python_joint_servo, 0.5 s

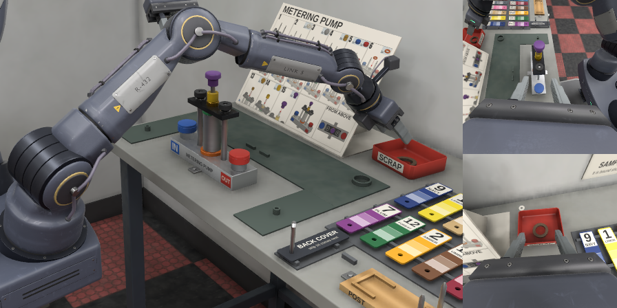R joints -5 54 -51 54 45 33 -32, 747 -444 88, 69 -18 -70, -24 -97 1, 62. L joints -13 36 16 64 17 81 -81, 490 -47 242, -19 -68 -71, -96 27 0, 46. Torso joints 434. Base. Camera -420 -1111 620, 64 64 -42, 71 -70 3
right.servo_j([-0.087, 0.943, -0.895, 0.939, 0.777, 0.584, -0.551])
right.gripper.move(0.062)
left.servo_j([-0.221, 0.633, 0.271, 1.125, 0.303, 1.410, -1.421])
left.gripper.move(0.046)
torso.move(0.434)
base.move(0.000, 0.000, 0.000)

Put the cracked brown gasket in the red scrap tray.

right.servo_j([-0.201, 0.812, -0.947, 1.097, 0.736, 0.588, -0.569])
left.servo_j([-0.222, 0.634, 0.270, 1.121, 0.303, 1.413, -1.419])
torso.move(0.433)
